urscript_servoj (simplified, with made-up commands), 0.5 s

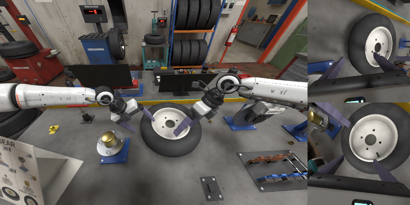R joints 95 52 -103 107 -71 65 13, 426 -147 947, -7 38 -92, 58 -74 -35, 116. L joints 95 39 -113 102 -79 41 69, 480 58 903, 11 -49 -87, 20 -84 50, 116. Torso joints 395. Base. Head 0 43. Camera 153 0 1369, 73 0 -68, 0 -100 0
right: servoj([1.6657, 0.9103, -1.8002, 1.8649, -1.2462, 1.1407, 0.2228])
right: rq_move(24)
left: servoj([1.6508, 0.6864, -1.9704, 1.7812, -1.3868, 0.7176, 1.2003])
left: rq_move(23)
set_torso([0.395])
set_base([0.000, 0.000, 0.0000])
set_head([-0.0009, 0.7493])

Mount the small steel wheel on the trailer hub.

right: servoj([1.5742, 0.8636, -1.7514, 1.3343, -1.0439, 1.3133, -0.0070])
left: servoj([1.6373, 0.6730, -1.9761, 1.7714, -1.4043, 0.7020, 1.2096])
set_base([0.000, 0.000, -0.0003])
